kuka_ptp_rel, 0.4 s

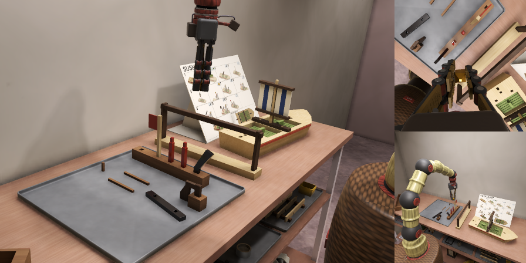R joints 7 13 24 82 0 60 -45, 630 -73 291, 0 0 -100, 61 -79 0, 19. Torso joints 253. Camera 133 919 562, 42 -84 -35, -88 -47 8

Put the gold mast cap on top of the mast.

PTP_REL {A1 9.00, A2 -0.27, A3 -1.01, A4 -0.95, A5 -0.06, A6 1.92, A7 2.88}
GRIP(0.0)
